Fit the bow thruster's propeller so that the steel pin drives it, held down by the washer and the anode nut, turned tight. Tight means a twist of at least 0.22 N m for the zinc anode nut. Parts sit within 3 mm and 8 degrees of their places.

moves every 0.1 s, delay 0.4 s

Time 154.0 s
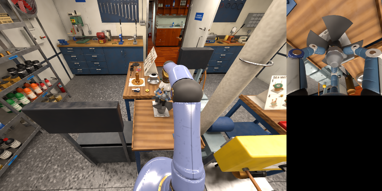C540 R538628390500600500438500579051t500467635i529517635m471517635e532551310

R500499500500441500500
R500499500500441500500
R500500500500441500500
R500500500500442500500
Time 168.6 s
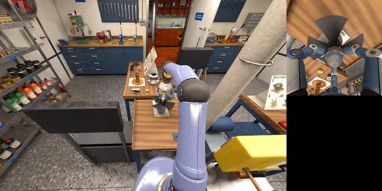C540 R538628390500600500409500458051t500467635i529516634m471517635e538551310

R500500499500499500500
hold
Rt500503498i498499498m502499498
R500500500500503500500t500509498i493496498m507496498
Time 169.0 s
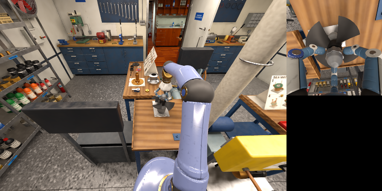C540 R538628390500600500438500421051t500467635i529516634m471517635e540552310

R500500500500506500500t500503500i498499500m502499500
R500500500500511500500t500502498i495498498m505498498
R500500500500519500500t500506496i490495494m511494494
R500500500500533500500t500512493i484491489m517489489
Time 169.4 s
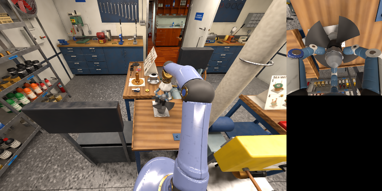C540 R538628390500600500437500422046t500470633i527515633m473515633e540551310

R500499500500545500500
R500498500500551500500t500510495i485492492
R500498500500552500500m514490491
R500498500500551500500
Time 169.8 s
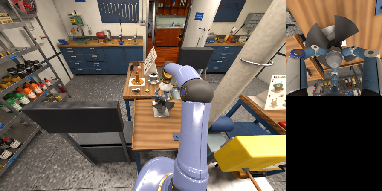C540 R538628390500600500422500438040t500472632i525514632m476515633e539551310

R500498500500551500500
R500499501500552500500
R501499501500552500500
R501499500500552500500
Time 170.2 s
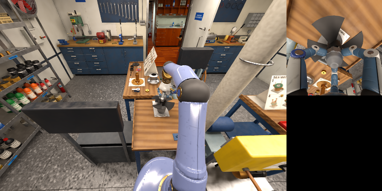C540 R538628390500600500400500507040t500472632i524513632m476515632e535551310

R501499500500552500500
R501499500500552500500
R501499500500551500500
R501499500500552500500
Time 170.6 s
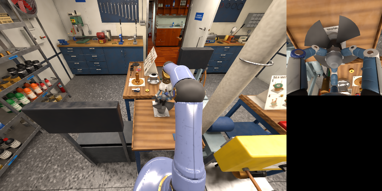C540 R538628390500600500433500575040t500472632i524513632m476514632e532551310

R501499500500552499500m513489491
R501499500500552499500e487502501
R501499500500550500500i483497491m511486491
R500500500500485500500i481500492m510484492
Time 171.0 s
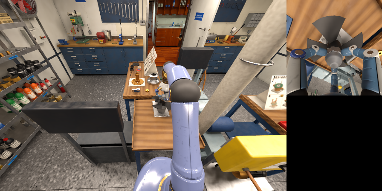C540 R538628390500600500504500600040t500472632i525513632m476515632e528552310

R500500500
hold
Ri487493492m516492491
hold
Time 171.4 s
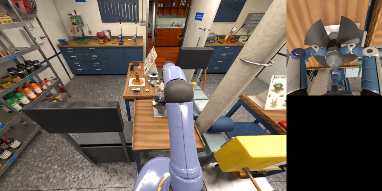C540 R538628390500600500563500578039t500472632i526508632m478516632e525552311

R502500499500502500500
R502500499500508500500
R501500499500513501500t500511494i487492492m517493491
R501500499500514501500
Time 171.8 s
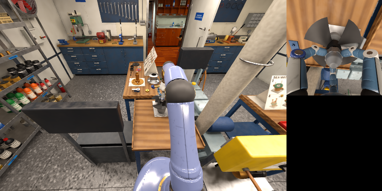C540 R537628390500600500538500593040t500472632i522514631m473511632e526552310

R501500499500511500500
Ri484495492m513490492
R500500500500502500500
hold
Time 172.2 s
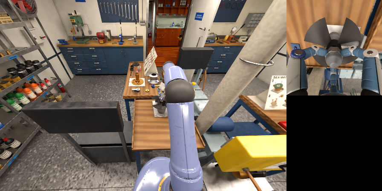C540 R537628390500600500549500587039t500472632i524512632m475513632e525552310

hold
R500499500t500506497i490497496m507493496
R500498500t500501500i498499500m502499500
R500496500t500499500i501500500m499500500
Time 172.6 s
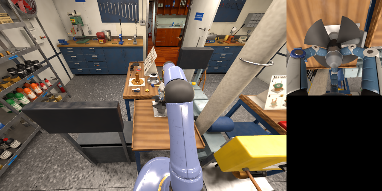C540 R537628390500600500555500583039t500472632i526511632m477514632e525552311

R500492500t500499500i501501500m499501500
R500482499t500498499i501501499m499500499
R500473498t500498500i501501500m498501500
R500465493t500495504i505505506m494503506
R500460487t500494506i505506506m494503506
R500457477m495502505
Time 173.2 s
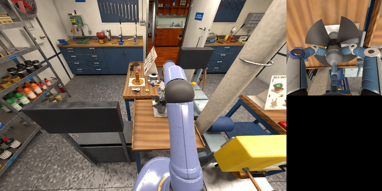C540 R537625390500600500556500583043t500470632i527511632m475515632e525551310

R501458470i501503502
R502460468
R501464470
R500473477
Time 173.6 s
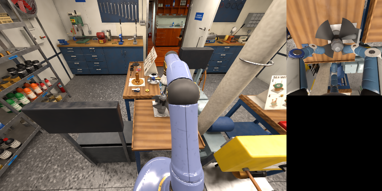C540 R537608384500600501556499583056t500464637i532517638m469518638e526547303

R500482484t500499501
R501491492
hold
hold
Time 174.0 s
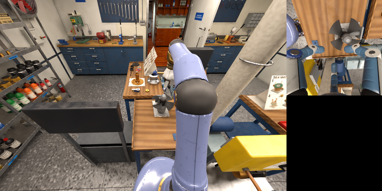C540 R537593372500600501556499583057t500464638i532518638m468518639e528540291

hold
hold
hold
hold
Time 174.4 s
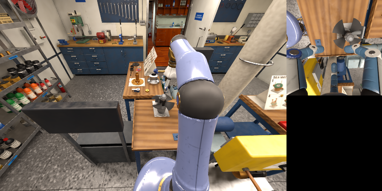C540 R537591370500600500556500583058t500463639i532518638m468518639e528539290

hold
hold
hold
hold
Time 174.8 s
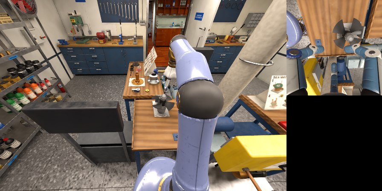C540 R537591370500600500556500583058t500463639i532518638m468518639e528539290

hold
hold
hold
hold
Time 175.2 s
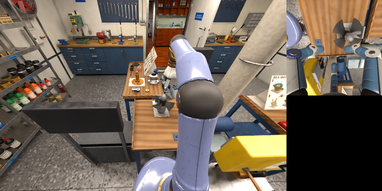C540 R537591370500600500556500583058t500463639i532518638m468518639e528539290

done
